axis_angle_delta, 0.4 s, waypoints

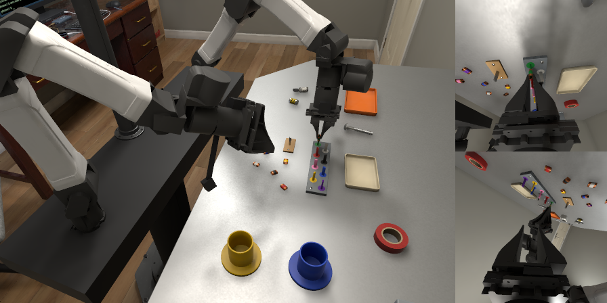R 388 -57 953, 66 61 -43, -74 60 -29, 28. L 485 157 848, 3 -33 -95, 100 8 1, 7. Camera 517 -544 1389, -31 68 -66, 93 36 -6

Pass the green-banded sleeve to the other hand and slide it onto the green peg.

right position: 0.0 0.0 0.0; rotation: -0.72 0.09 0.69 0.1
left position: 0.0 0.0 -1.6; rotation: 0.20 0.92 -0.34 0.1; gripper: 0.2
